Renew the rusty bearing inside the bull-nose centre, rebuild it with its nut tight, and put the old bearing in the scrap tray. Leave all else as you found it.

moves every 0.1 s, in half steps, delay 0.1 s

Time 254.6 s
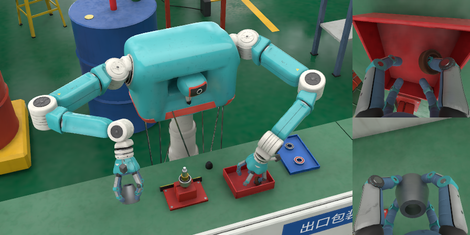C540 R454769480510581442426545550051t500470622i532500622m500535623r468500623e382727537 L559816540473596512587529461057t500535623i534500623m500465624r465500623e618741585

Ri455504470r545504470 L495506505488500473500m500501500r501500500
Ri455504470r545504470 L495502505489500477500i499500500r501500500
Ri455504470r545504469 L495500503492500482500t500499500i498500500r502500500
Ri455504470r545504469 L495500503494500488500
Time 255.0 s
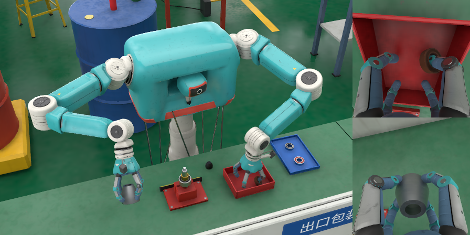C540 R454769480510581442426545550051t500470622i532500622m500535623r468500623e382727537 L559818540493600503591508460064t500539623i539500623m500462624r462500623e615737581

Ri455504470r545504469 Lt500498500m500501500
Ri455504470r545504470 Lt500498500r501500500
Ri455504470r545504469 Lt500498500i499500500m500501500
Ri455504470r545504469 Lr501500500
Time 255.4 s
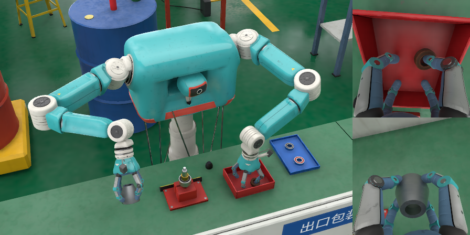C540 R454769480510581442426545550051t500470622i532500622m500535623r468500623e382727537 L558819540498600500591502459061t500537623i537500623m500463623r463500623e613737580

Ri455504470r545504469 Li499500500m500502500r501500500
Ri455504470r545504470 L500490502t500498499i496500499m500504499r504500499
Ri455504470r545504470 L500474502500500498500t500487496i481500494m500520494r519500494
Ri455504470r545504470 L501454504t500496499i494500499m500506499r505500499
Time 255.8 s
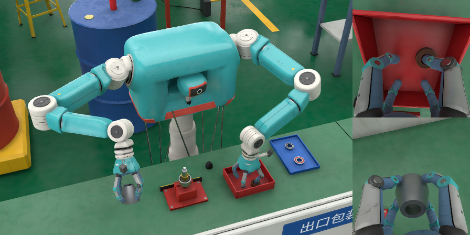C540 R454769480510581442426545550051t500470622i532500622m500535623r468500623e382727537 L558818540498600501591502459058t500536623i536500623m500464623r464500623e613737580

Ri455504470r545504470 L505438507t500485496i480500494m500521493r520500494
Ri455504470r545504470 L514438518t500505503i508500503m500492503r493500503
Rt500530485i455504470r545504470 L533452534t500505502
Ri455504470r545504470 L552470549
